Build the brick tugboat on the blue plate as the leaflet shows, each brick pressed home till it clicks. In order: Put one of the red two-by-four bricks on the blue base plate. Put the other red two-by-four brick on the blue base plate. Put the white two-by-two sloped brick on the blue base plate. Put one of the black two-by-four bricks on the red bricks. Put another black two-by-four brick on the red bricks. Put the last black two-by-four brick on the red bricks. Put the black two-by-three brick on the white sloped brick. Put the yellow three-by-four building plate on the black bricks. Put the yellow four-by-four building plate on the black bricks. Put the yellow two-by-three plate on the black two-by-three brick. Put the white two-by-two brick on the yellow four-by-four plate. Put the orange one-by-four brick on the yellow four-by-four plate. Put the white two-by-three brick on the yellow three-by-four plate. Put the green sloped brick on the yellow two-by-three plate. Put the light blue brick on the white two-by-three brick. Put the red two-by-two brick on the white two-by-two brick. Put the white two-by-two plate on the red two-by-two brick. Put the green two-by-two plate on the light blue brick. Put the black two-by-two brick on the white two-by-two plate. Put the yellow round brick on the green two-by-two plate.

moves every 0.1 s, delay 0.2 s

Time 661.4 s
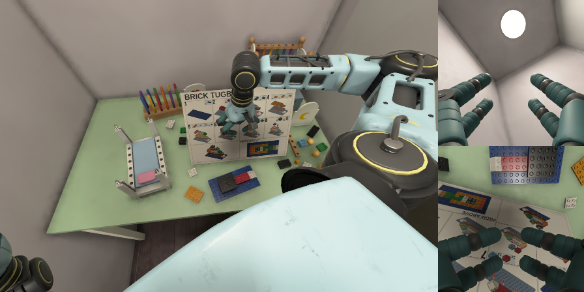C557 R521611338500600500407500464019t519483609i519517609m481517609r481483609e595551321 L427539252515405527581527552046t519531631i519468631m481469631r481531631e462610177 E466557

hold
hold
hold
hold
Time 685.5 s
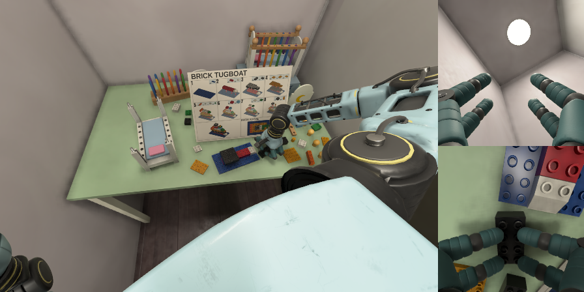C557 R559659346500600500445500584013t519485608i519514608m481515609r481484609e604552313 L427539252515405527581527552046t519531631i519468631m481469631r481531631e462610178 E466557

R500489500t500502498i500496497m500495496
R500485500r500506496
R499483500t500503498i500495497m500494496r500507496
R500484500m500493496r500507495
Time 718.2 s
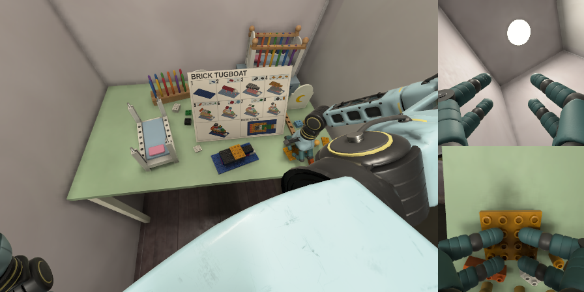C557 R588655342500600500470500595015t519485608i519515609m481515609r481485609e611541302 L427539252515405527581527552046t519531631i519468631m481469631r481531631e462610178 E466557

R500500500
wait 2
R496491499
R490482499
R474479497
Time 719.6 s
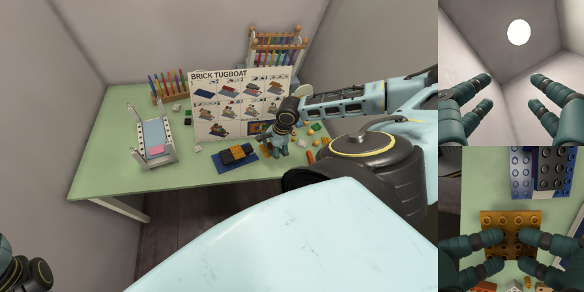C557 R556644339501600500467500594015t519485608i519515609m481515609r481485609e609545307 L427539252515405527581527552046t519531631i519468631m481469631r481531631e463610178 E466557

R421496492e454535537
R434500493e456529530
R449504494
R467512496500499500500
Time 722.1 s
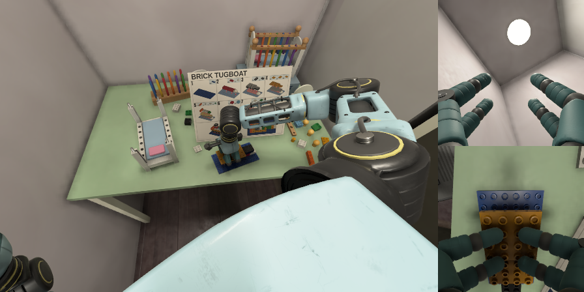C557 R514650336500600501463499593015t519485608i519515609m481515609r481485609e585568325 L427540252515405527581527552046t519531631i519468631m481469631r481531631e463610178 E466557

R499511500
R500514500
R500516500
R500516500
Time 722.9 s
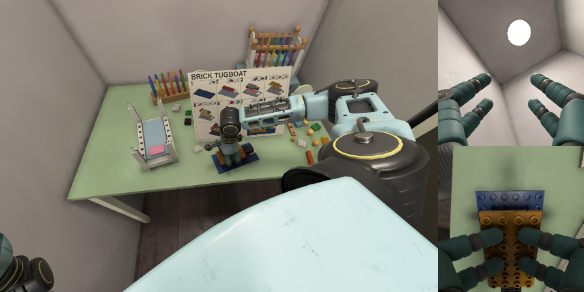C557 R514651336500600501463499593015t519485608i519515608m481515608r481485608e585568326 L427540252515405526581527552046t519531631i519468631m481469631r481531631e463610178 E466557

hold
hold
hold
Rt500511493i500484488m500484488r500516488
Rt500504498i500494497m500494497r500506497
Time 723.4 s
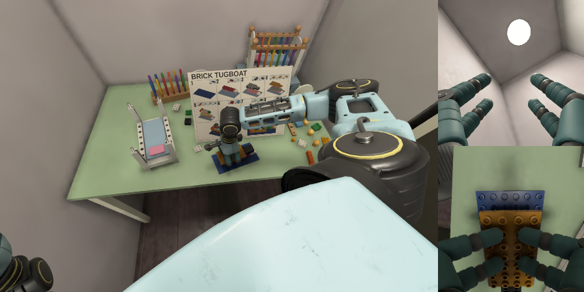C557 R514651335500600501463499593015t519485608i519515608m481515608r481485608e585568325 L427539252515405527581527552046t519531631i519468631m481469631r481531631e463610178 E466557

R500500500t500499500i500501500m500501500r500499500
R500497500t500498500i500502500m500502500r500498500
R500492500t500499500i500501500m500501500r500499500
R503485500i500501500m500501500
R510480501500501499500
R527482504500503499500t500500501m500501501r500500501
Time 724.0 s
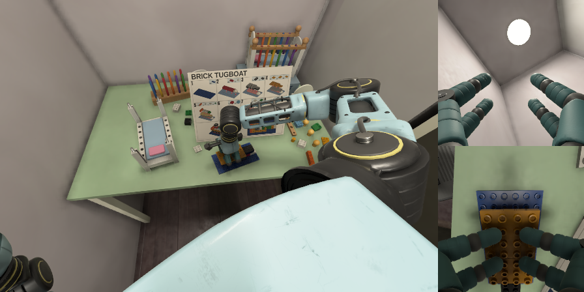C557 R515649336500600501463499593017t519483608i519516609m481516608r481483608e585568325 L427540252515405527581527552046t519531631i519468631m481469631r481531631e463610177 E466557

R545488508500505498500t500499501r500499501
R565496511500507497500i500501501
R579500514501509496500
R587502515501510496500
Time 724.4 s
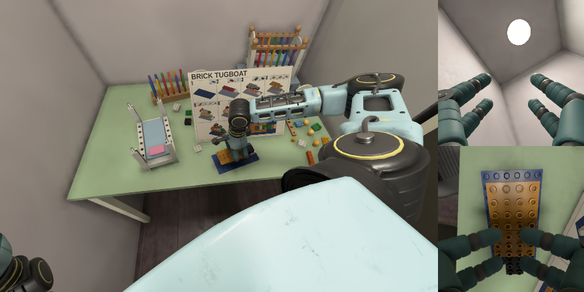C557 R524644337501600501467499594018t519483609i519517609m481517609r481483609e592563323 L427540252515405527581527552046t519531631i519468631m481469631r481531631e463610178 E466557

R590503515501511496500
R590504516501511496500
R590505516501511496500
R590505516501511496500e516475473
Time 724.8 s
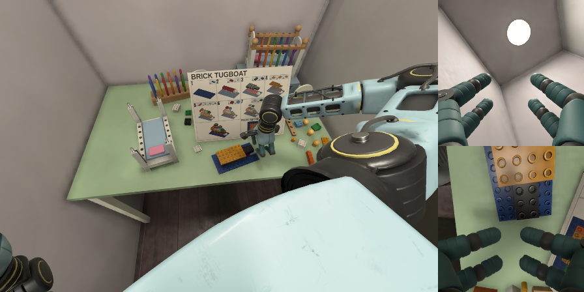C557 R552644342505600501477500597019t519483609i519517609m481517609r481483609e605551312 L427540252515405527581527552046t519531631i519468631m481469631r481531631e462610178 E466557

R590505516500511495500e513481476
R590504516500510495500
R590504516500510495500
R590504516501510496500
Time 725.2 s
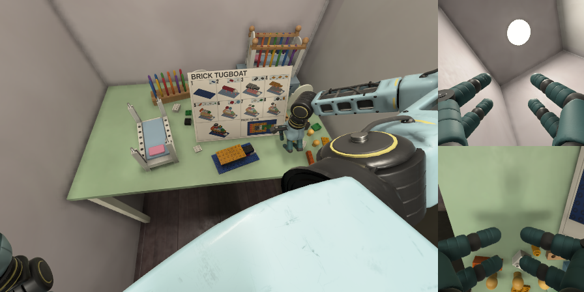C557 R581645348509600501490500599019t519483609i519517609m481517609r481483609e611541303 L427540252515405527581527552046t519531631i519468631m481469631r481531631e462610178 E466557

R590504516501511496500
R587504516501510496500
R582505515500510495500
R569506513500508496500
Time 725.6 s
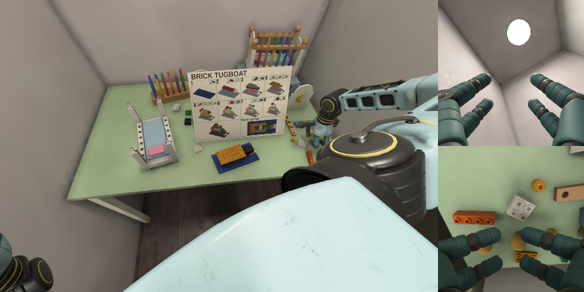C557 R611647353513599500501500600019t519483609i519517609m481517609r481483609e612539299 L427539252515405527581527552046t519531631i519469631m481469631r481531631e462610178 E466557

R554509510500506496500
R535515507501504497500
R519520504
R508518501500501499500
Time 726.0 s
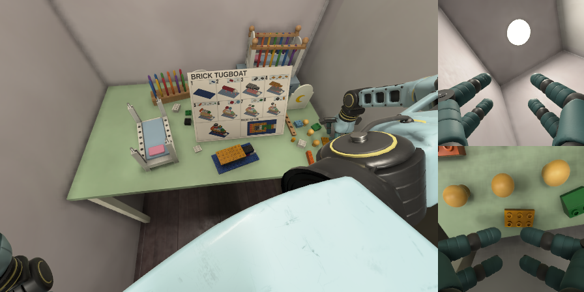C557 R633649357517599498510500599019t519483609i519517609m481517609r481483609e611542302 L427539252515405527581527552046t519531631i519468631m481469631r481531631e462610177 E466557

hold
hold
hold
hold
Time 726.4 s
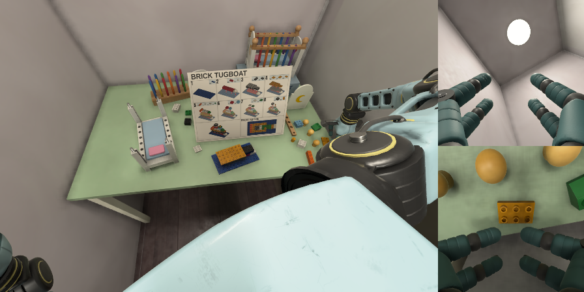C557 R637653357518598498512500599019t519483609i519517609m481517609r481483609e609547306 L427539252515405527581527552046t519531631i519469631m481469631r481531631e462610177 E466557

hold
hold
hold
R498501500
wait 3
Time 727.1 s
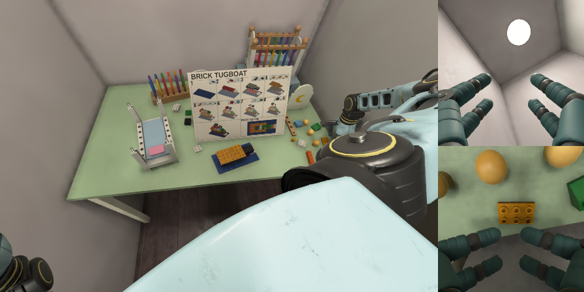C557 R637654357518598498512500599019t519483609i519517609m481517609r481483609e609547306 L427539252515405527581527552046t519531631i519468631m481469631r481531631e462610178 E466557

hold
R499506499
R499511499
R499516498
R500516499
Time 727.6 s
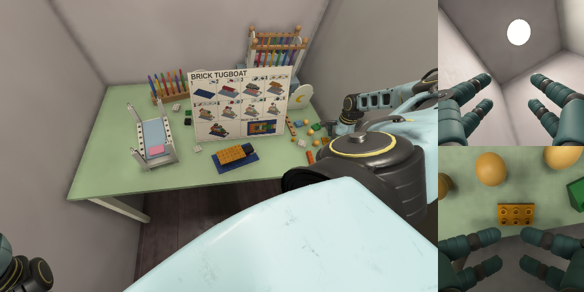C557 R637654358518598498512500599019t519483609i519517609m481517609r481483609e609547306 L427540252515405527581527552046t519531631i519468631m481469631r481531631e462610178 E466557

R499514499
R499511500
R499508499
R500506499
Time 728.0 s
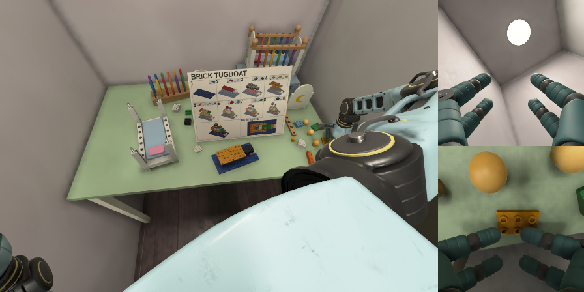C557 R636659357518598498512500599019t519483609i519517609m481517609r481483609e608550308 L427539252515405527581527552046t519531631i519468631m481469631r481531631e462610178 E466557

hold
hold
hold
Rt500505500i500496500m500496500r500505500
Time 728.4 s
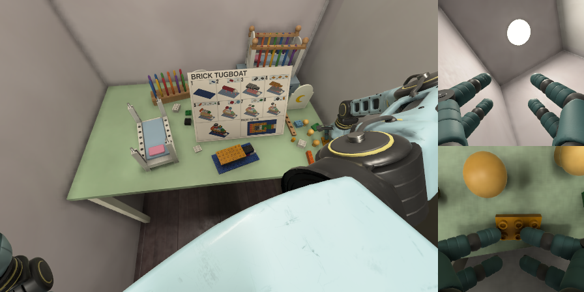C557 R636661357518598498512500599019t519483609i519517609m481517609r481483609e607552309 L427540252515405527581527552046t519531631i519469631m481469631r481531631e462610178 E466557

Rt500504498i500494497m500494497r500506497
Rt500509494i500487491m500486491r500513491
Rt500512490i500481485m500481484r500518485
Rt500510493i500485489m500488492r500512492
R500498500t500507495i500488492m500498500r500502500
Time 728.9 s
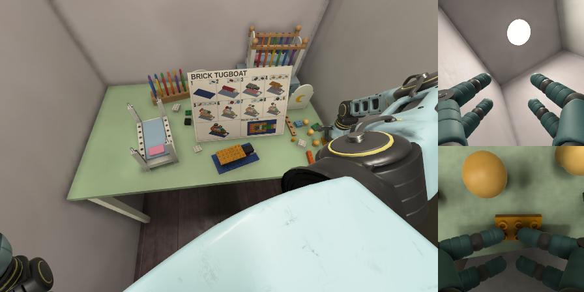C557 R636661357518598498512500599012t519486608i519514608m481511606r481489606e607552309 L427540252515405527581527552046t519531631i519468631m481469631r481531631e462610178 E466557

R500495500t500506496i500490493m500500501r500500501
R500489500t500506497i500491494m500500501r500500501
R499484499t500505497i500492495m500501501r500500501
R499482499r500499501
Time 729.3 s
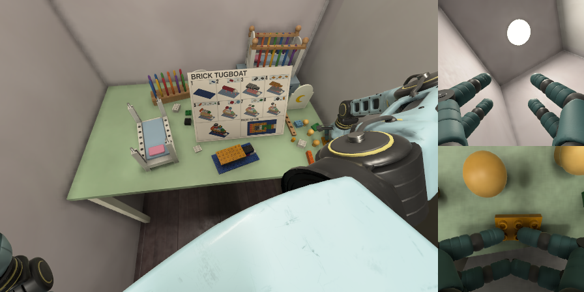C557 R636660357518598498512500599012t519486608i519514608m481506604r481494604e607551309 L427540252515405527581527552046t519531631i519468631m481469631r481531631e462610178 E466557

R499484499t500504498i500493496m500501501
R500489500
Ri500494496m500501500r500499500
Rt500503498m500501500
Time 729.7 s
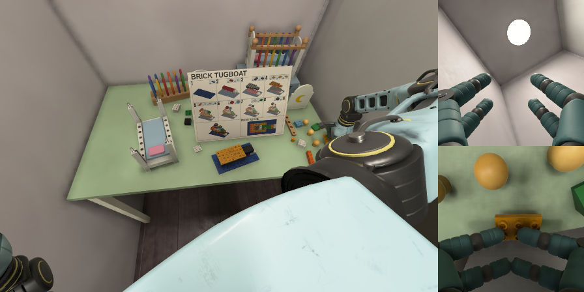C557 R636655357518598498512500599012t519486608i519514608m481507605r481492605e609548307 L427540252515405527581527552046t519531631i519468631m481469631r481531631e462610178 E466557

Ri500494497r500499501
hold
Rt500504498i500494496
R498495499500501500500
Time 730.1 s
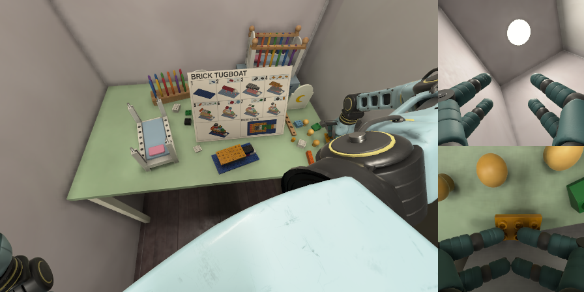C557 R636654357518598498512500599012t519486609i519514609m481508605r481492605e609547306 L427540252515405527581527552046t519531631i519468631m481469631r481531631e462610178 E466557

R495486498500502500500
R484480496500505500500
R467480493500510500500
R447484489500516500500e507486486
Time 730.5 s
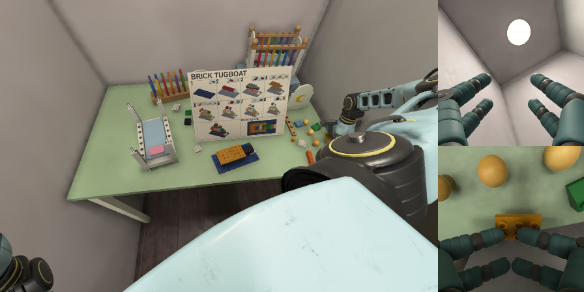C557 R636652357518598498513500599012t519486609i519514609m481508606r481491606e610546305 L427539252515405527581527552046t519531631i519468631m481469631r481531631e462610177 E466557

R431489487500521500500
R420492485500525500500
R415494484500527500500
R413494483500527500500
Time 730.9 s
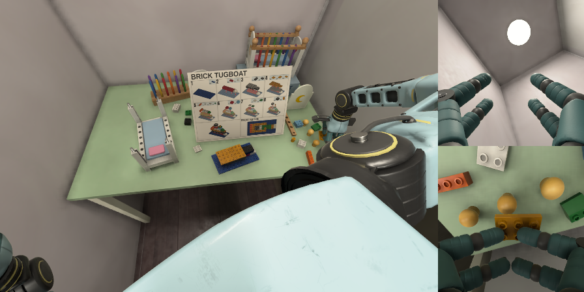C557 R622646355517598495527500596012t519486609i519514609m481508606r481491606e612541301 L427540252515405527581527552046t519531631i519468631m481469631r481531631e462610178 E466557

R413495483500527501500
R413495483500527501500
R413495482500527501500
R412495482499527501500
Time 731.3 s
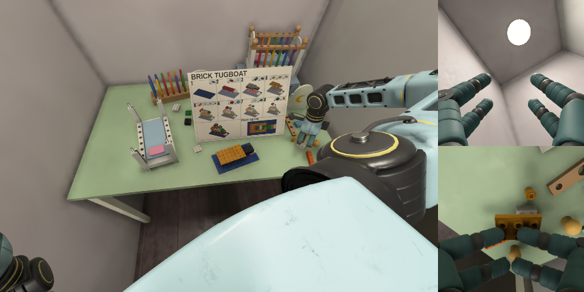C557 R594644350516598491554499584012t519486609i519514609m481508606r481491606e611541302 L427540252515405527581527552046t519531631i519469631m481469631r481531631e463610178 E466557

R413495483499527501500
R417495484500527501500
R423495484500525501500t500503498i500495496
R434497486500521501500
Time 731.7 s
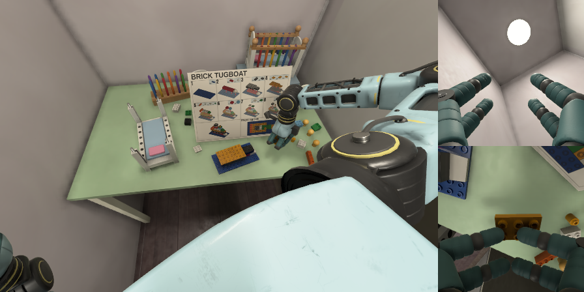C557 R562642343511598486579500561012t519486609i519514609m481508606r481491606e606549311 L427540252515405527581527552046t519531631i519468631m481469631r481531631e463610178 E466557

R446501488500517501500
R462508492500512500500
R476516495500508500500
R488518497
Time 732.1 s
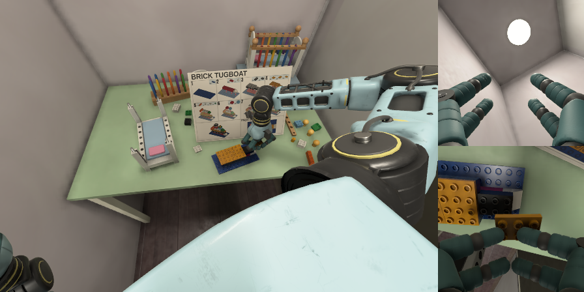C557 R543641340508598484591500543012t519486609i519514609m481508606r481491606e600555317 L427540252515405527581527552046t519531631i519468631m481469631r481531631e463610178 E466557

hold
hold
hold
hold
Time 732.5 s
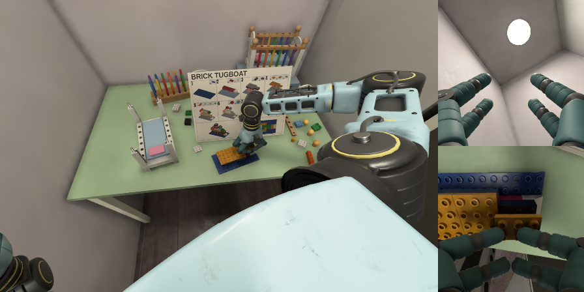C557 R537646338507598483593499536012t519486609i519514608m481508606r481491606e596560320 L427540252515405527581527552046t519531631i519469631m481469631r481531631e463610177 E466557

hold
hold
R501501500
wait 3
R502502501499499500500
R503504501498499500500
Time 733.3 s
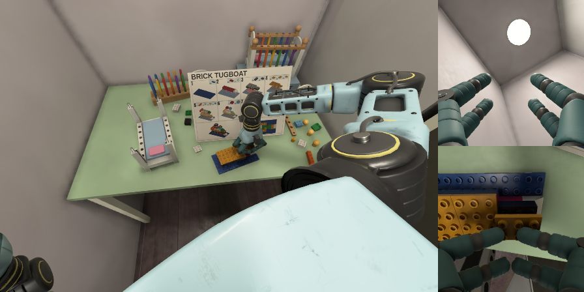C557 R537646339507598484593500536012t519486609i519514608m481508606r481491606e596559320 L427540252515405527581527552046t519531631i519468631m481469631r481531631e463610178 E466557

R503506501
R502507500
R500507500
R499506499
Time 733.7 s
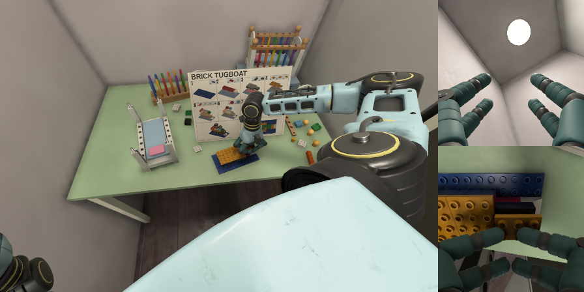C557 R538647339507598482593500537012t519486609i519514608m481508606r481491606e596560320 L427540252515405527581527552046t519531631i519468631m481469631r481531631e463610177 E466557

R498505499
R497504499
R497503500
hold
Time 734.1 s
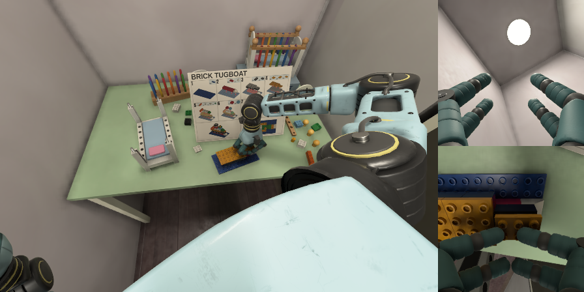C557 R537649339507598482593500537012t519486609i519514608m481508606r481491606e596561320 L427540252515405527581527552046t519531631i519468631m481469631r481531631e463610178 E466557

R499502500i500494496r500500499
R500502499t500504498
R500502497r500501499
R501502497i500493496m500499500
hold
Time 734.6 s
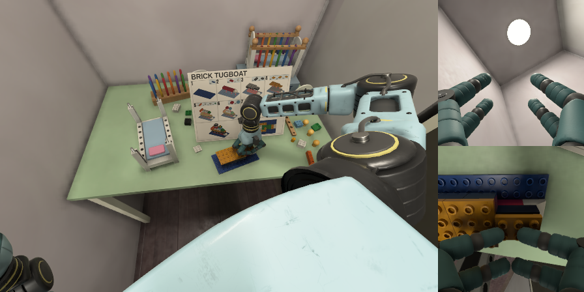C557 R537649339507598482593500537012t519486609i519514608m481508606r481491605e595561320 L427540252515405527581527552046t519531631i519468631m481469631r481531631e463610178 E466557

R501503500500500501500
R501507501498500504500
R501512501497500507500
R501516500497500507500
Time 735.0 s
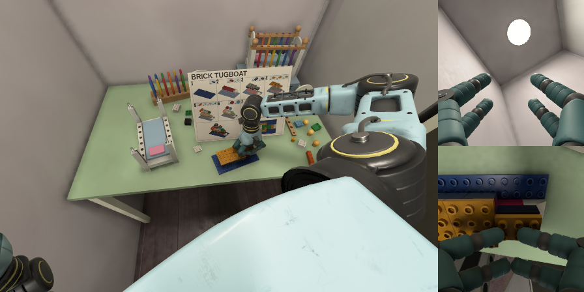C557 R537649339506598482593501537012t519486609i519514608m481507605r481492605e595561320 L427540252515405527581527552046t519531631i519468631m481469631r481531631e463610178 E466557

R501517500
R500515500t500505497i500493497m500499499r500501499
R500513500498499499500t500507497i500490497m500497498r500504498
R500506500499499495500t500509496i500488495m500494496r500506496
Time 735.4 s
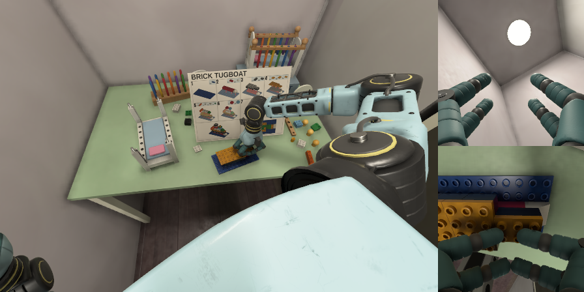C557 R537651340499598481593508536013t518485607i519514606m481507605r481492605e596561320 L427540252515405526581527552046t519531631i519468631m481469631r481531631e463610179 E466557

R500499500500499492500t500510495i500486494m500493495r500507495
R500498500500499492500i500486493
R500498500t500509495m500495496r500505497
Ri500488492m500497497r500503498
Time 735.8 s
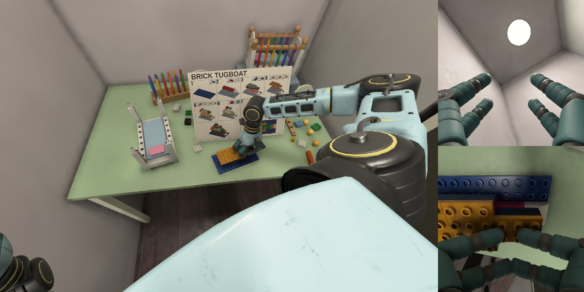C557 R537651339503598482593503537012t518485608i519514607m481505604r481494604e596561320 L427540252515405527581527552046t519531631i519468631m481469631r481531631e463610178 E466557

Rt500507496i500489493m500499499r500501499
Rt500506497i500491494m500500499r500500499
Rt500505497i500492495m500501500r500499501
Rr500499501
Rt500504497i500493495m500501500r500499501
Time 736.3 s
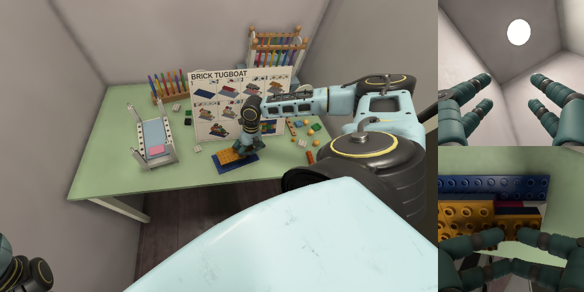C557 R537650339507598482593501537012t519486608i519514608m481506605r481493604e595562320 L427540252515405527581527552046t519531631i519468631m481469631r481531631e463610178 E466557

Rt500502499i500496498
Rt500501500i500500501m500499500r500501499
Rt500498500i500502500m500501500r500498499
Rt500496500i500504500m500503500r500497500
hold
Rt500499500i500502500m500507501r500494501
Rr500495501
Rm500504501
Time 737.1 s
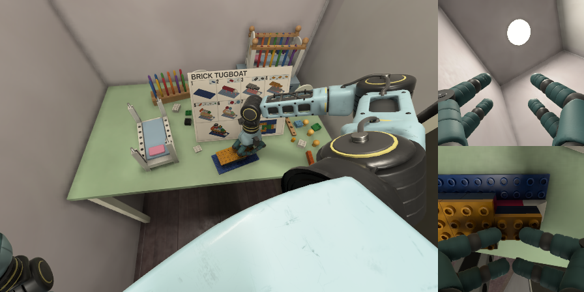C557 R537650339507598482593501537018t519482609i519516609m481510605r481490605e595562320 L427540252515405527581527552046t519531631i519468631m481469631r481531631e463610178 E466557

R500498500
R500495500i500501500
R500491500501500500500
R500489499m500502501r500499501
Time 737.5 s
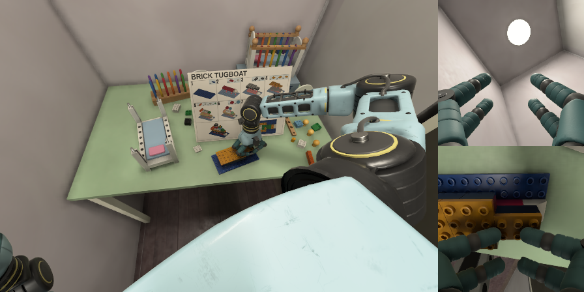C557 R537650339507598482593501537018t519483609i519517608m481515606r481485606e595562320 L427540252515405527581527552046t519531631i519469631m481469631r481531631e463610178 E466557

R500491499502500500500t500499500m500502502r500498502
R500495499m500502502
R500498499m500502502r500498502
hold
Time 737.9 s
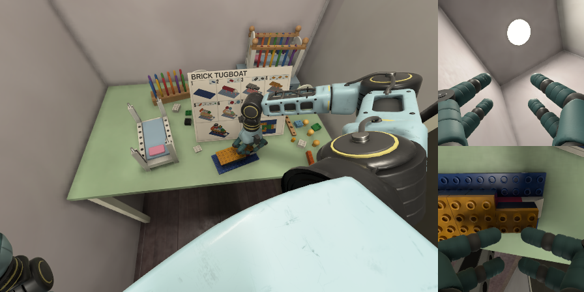C557 R537647339507598483593500537019t519483609i519518609m481516607r481485607e596560320 L427540252515405527581527552046t519531631i519468631m481469631r481531631e463610178 E466557

hold
Rr500499501
R500499500r500500501
R504490500500502500500t500501500
R510481502501505500500
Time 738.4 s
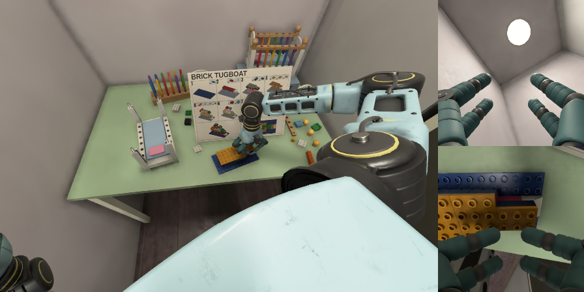C557 R537646339507598484593500537020t519482609i519518609m481517609r481483609e596560320 L427540252515405527581527552046t519531631i519468631m481469631r481531631e463610178 E466557

R526482505502511501500i500500501
R543489508503517501500
R563499512505525501500
R577506515506531501500e530464465
